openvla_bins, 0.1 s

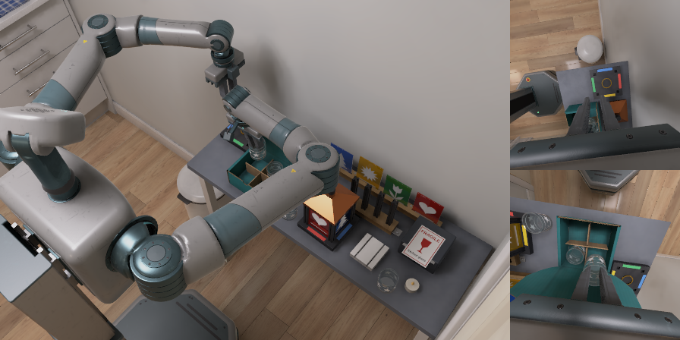R 7 -80 1611, 21 43 88, -76 -50 42, 21. L -80 -228 1616, 8 58 81, 64 -65 40, 24. Base. Camera 1405, -7 -58 -81

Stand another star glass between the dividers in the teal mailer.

129 130 133 128 128 128 51 128 128 128 128 128 128 47 128 128 128
